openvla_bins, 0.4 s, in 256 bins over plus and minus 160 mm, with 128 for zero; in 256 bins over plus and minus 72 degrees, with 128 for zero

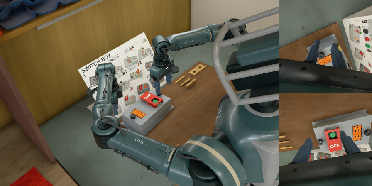R 106 -30 1212, 11 75 65, -67 54 -52, 67. L -105 73 1198, 12 76 64, -10 -63 77, 29. Base. Camera 957, -12 -76 -64

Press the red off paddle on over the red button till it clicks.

150 122 114 128 128 128 156 128 128 128 128 128 128 66 128 128 128
